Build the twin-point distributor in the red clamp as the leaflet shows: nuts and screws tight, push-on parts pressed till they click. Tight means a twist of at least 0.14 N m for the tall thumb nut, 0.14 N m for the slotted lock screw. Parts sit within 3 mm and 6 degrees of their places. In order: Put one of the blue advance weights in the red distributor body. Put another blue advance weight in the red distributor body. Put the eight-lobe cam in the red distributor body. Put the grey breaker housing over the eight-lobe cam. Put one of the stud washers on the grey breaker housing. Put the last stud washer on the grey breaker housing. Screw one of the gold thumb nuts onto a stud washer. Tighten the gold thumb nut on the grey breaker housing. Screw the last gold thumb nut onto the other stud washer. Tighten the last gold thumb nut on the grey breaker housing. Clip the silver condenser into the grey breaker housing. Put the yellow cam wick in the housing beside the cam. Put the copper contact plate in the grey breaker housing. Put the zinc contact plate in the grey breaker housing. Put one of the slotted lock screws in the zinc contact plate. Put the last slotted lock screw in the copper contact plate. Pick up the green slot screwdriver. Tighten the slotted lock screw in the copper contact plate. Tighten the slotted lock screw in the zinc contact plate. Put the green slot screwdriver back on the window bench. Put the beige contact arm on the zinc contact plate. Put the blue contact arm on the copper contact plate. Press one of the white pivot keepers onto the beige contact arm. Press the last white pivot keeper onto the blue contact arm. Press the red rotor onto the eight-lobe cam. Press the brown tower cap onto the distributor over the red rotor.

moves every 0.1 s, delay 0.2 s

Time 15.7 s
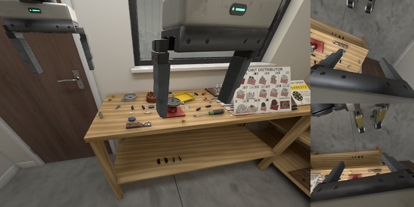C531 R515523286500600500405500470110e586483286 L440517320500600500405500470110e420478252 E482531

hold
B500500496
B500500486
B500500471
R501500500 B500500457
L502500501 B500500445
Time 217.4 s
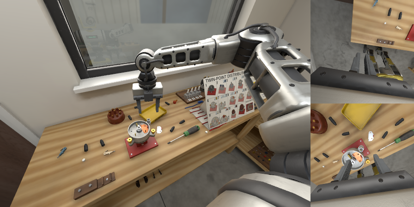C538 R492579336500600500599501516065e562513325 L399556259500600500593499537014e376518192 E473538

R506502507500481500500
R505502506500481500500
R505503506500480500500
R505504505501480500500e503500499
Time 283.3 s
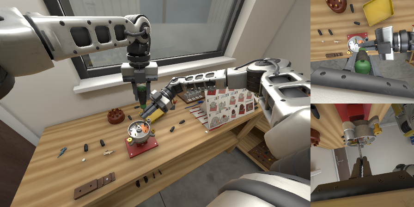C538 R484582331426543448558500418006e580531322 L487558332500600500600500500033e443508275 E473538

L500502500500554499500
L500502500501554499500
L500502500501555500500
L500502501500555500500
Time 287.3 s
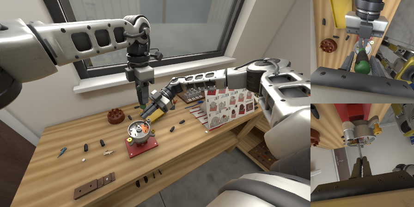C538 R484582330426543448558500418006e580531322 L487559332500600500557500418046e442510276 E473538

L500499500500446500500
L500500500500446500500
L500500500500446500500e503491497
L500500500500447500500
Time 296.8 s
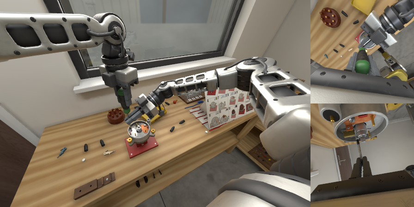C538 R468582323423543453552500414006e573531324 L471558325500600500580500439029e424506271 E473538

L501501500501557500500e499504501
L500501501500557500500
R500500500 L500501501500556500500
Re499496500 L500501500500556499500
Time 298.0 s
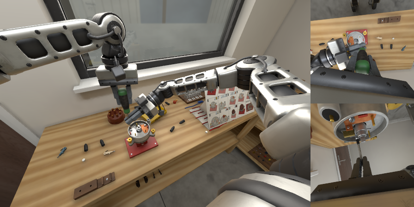C538 R468581323423543453552500414006e573530325 L471558325500600500400500498029e423514273 E473538

L501501500500513500500
hold
hold
L500501500499500499517
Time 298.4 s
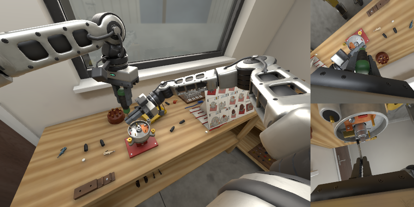C538 R468581323423543453552500414006e573530325 L471558325500600500407500537029e422515273 E473538

hold
L500501499500500500500
hold
L500499500500496500500
L500499501500478500500
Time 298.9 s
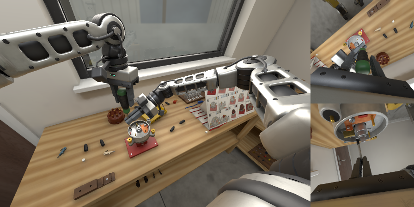C538 R468581323423543453552500414006e573529325 L471558325500600500407500538046e422515273 E473538

L500500500500459500500
L500500500500449500500e500493498
L500499500500447500500
L500499500500446500500
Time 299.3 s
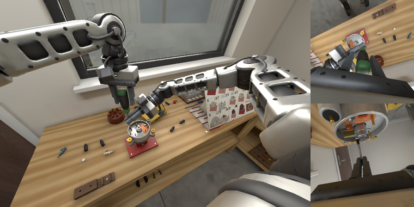C538 R468581323423543453552500414006e573530325 L471558325500600500400500508046e422514273 E473538

L500500500500446500500
L500500500500446500500
L500500500500446500500
L500500500500446500500
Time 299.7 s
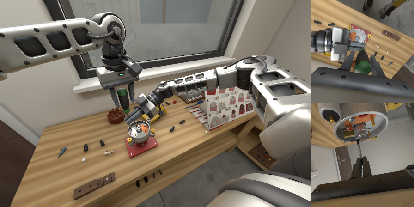C538 R468582323423543453552500414006e573530325 L471558325500600500424500435046e423512272 E473538

L499500500500446500500
L500499500500447500500
L500499500500447500500e501491497
L500500500500446500500
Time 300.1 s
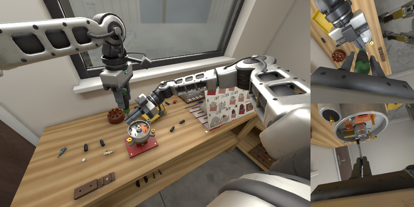C538 R468582323423543453552500414006e573530325 L471558325500600500492500400046e423510272 E473538

L500500500500446500500
L500500500500446500500
L500500500500446500500
L500499500500447500500
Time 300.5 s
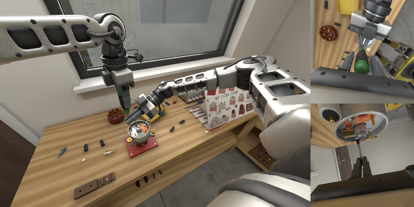C538 R468582323423543453552500414006e573530325 L471558325500600500565500424046e424507271 E473538

L500499500500447500500
L499500500500446500500e503489496
L500500500500446500500
L500500500500446500500
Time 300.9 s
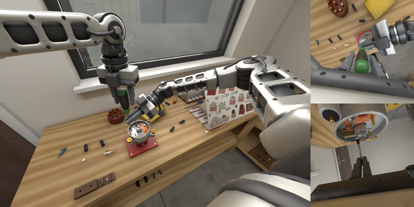C538 R468582323423543453552500414006e573530325 L471558325500600500600500492046e424504270 E473538

L500500500500447500500
L500499500500447500500
L500499500500450500500
L500500500500468500500
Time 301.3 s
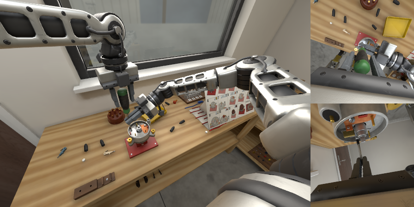C538 R468582323423543453552500414006e573530325 L471558325500600500576500565046e426500268 E473538

L500500500500488500500
hold
L500500499500500500460
L500500500500500500460
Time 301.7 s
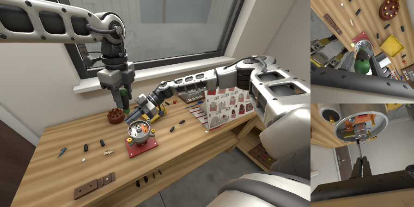C538 R468582323423543453552500414006e573530325 L471558325500600500538500593046e427497268 E473538

L500500500500500500467
hold
L500500500500504500500
L500501500500523500500
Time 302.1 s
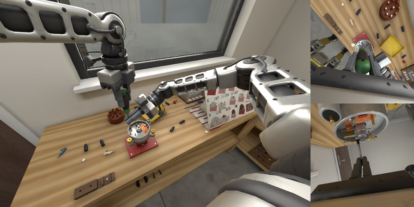C538 R468582323423543453552500414006e573530325 L471558325500600500537500593033e427497268 E473538

L500501500500543500500
L500502500500554500500
L499502500500556500500
L499502500500556500500
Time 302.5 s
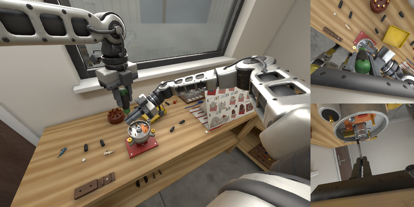C538 R468582323423543453552500414006e573530325 L471558325500600500571500570033e427499268 E473538

L500502500500556500500
L500502500500556500500e497507502
L500502501500556499500
L500502501500556499500
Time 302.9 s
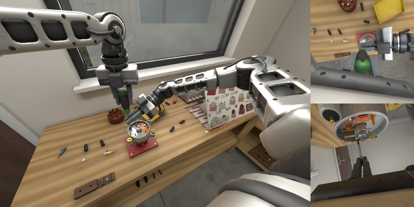C538 R468582323423543453552500414006e573530325 L471558325500600500600500496033e425503270 E473538

L500502500500556499500
L500502500501556499500
L500502500501557499500
L501502500500557499500
